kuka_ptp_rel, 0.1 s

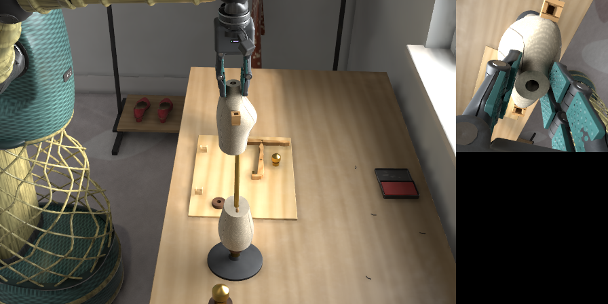R joints 146 33 28 62 141 94 80, 825 -462 550, 0 3 -100, -96 -27 -1, 34. Torso joints 576. Base. Camera 1040 -1627 1220, -15 80 -58, 98 20 1

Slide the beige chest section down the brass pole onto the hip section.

PTP_REL {A1 -0.13, A2 0.14, A3 -0.03, A4 0.60, A5 -0.09, A6 -0.61, A7 0.27}
GRIP(24.9)
